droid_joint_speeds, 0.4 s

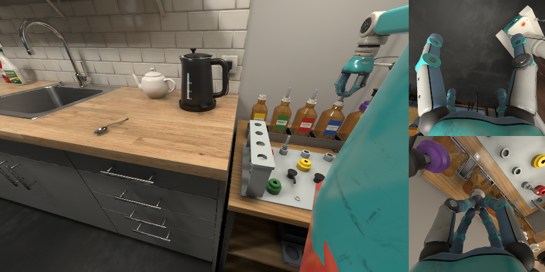R joints -12 80 22 34 76 -88 -91, 123 -859 244, -1 0 -100, 88 48 -1, 12, tips 0 -13 123, 13 0 123, 0 12 123, -12 0 123. L joints 66 59 -59 89 -96 92 -48, 507 315 291, 0 0 -100, 0 -100 0, 126, tips 0 73 123, 73 0 123, 0 -73 123, -73 0 123. Torso joints 560. Base. Head -47 33. Camera 136 -65 414, 57 -61 -54, -73 -68 0

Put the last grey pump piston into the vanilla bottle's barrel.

[0.00, 0.00, 0.00, 0.00, 0.00, 0.00, 0.00, 0.81, 0.000, -0.009, 0.000, 0.009, 0.000, 0.000, 0.000, 0.011, 0.000, -0.011, 0.000, 0.000, 0.00, 0.00, 0.00, 0.00, 0.00, 0.00, 0.00, 0.00, 0.000, 0.000, 0.000, 0.000, 0.000, 0.000, 0.000, 0.000, 0.000, 0.000, 0.000, 0.000, 0.000, 0.000, 0.000, 0.000, 0.00, 0.00]
